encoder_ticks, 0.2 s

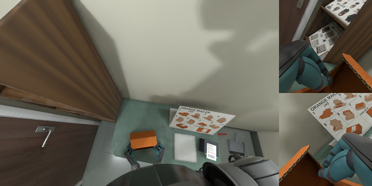R joints -24 20 -78 76 97 100 27, 99 -114 962, 88 23 -41, 26 -96 2, 0, tips 17 40 124, 16 55 125, 7 44 63, -10 42 56. L joints -26 18 -73 77 89 89 22, 120 72 960, 83 -37 -42, -41 -91 0, 0, tips 17 -40 124, 16 -53 125, 6 -45 62, -10 -43 55. Torso joints 671. Base. Head -12 69. Camera 215 -12 1809, 35 -8 -93, -21 -98 0
1779,2275,1157,2917,3155,3184,2351,0,17,40,124,16,55,125,7,44,63,-10,42,56,1754,2254,1220,2922,3061,3058,2295,0,17,-40,124,16,-53,125,6,-45,62,-10,-43,55,671,0,0,2048,1911,2831

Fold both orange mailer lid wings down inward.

1780,2253,1151,2843,3144,3171,2414,0,20,70,109,22,27,110,7,44,63,-10,42,57,1760,2237,1209,2853,3045,3055,2357,0,19,-69,110,23,-26,110,6,-45,62,-10,-43,56,671,0,0,2048,1910,2831
